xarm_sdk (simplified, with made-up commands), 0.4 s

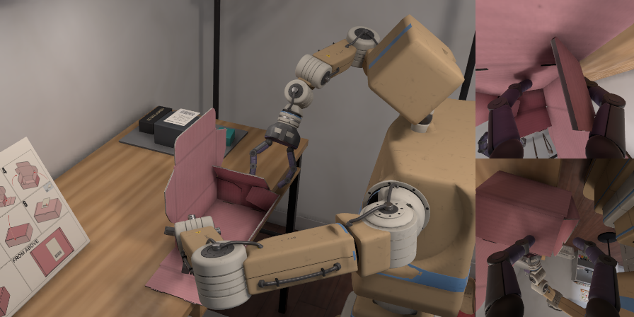R 384 -102 121, 11 58 -81, -97 -11 -21, 63, tips 0 -41 146, 0 39 146. L 509 90 24, 39 -69 -60, 92 36 18, 76, tips 0 47 146, 0 -45 145. Base. Camera -17 1110 897, 33 -81 -49, -92 -39 3
right.set_servo_cartesian([384.5, -101.7, 121.0, -165.5, 33.3, -75.7])
right.set_gripper_position(426)
right.move_thumb(0.0, -41.3, 146.1)
right.move_index(0.0, 38.5, 146.3)
left.set_servo_cartesian([508.9, 90.5, 23.5, 163.0, 50.9, 98.0])
left.set_gripper_position(510)
left.move_thumb(0.0, 46.7, 145.7)
left.move_index(0.0, -45.5, 144.9)
base.move(0.0, 0.0, 0.0)

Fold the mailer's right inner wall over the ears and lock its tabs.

right.set_servo_cartesian([362.8, -90.6, 97.9, -140.8, 36.2, -54.0])
right.set_gripper_position(409)
right.move_thumb(0.0, -39.0, 146.1)
right.move_index(0.0, 38.9, 146.2)
left.set_servo_cartesian([508.5, 92.0, 13.9, 161.5, 49.7, 97.1])
left.set_gripper_position(506)
left.move_thumb(0.0, 44.9, 146.2)
left.move_index(0.0, -45.6, 146.3)
base.move(0.0, 0.1, 0.0)
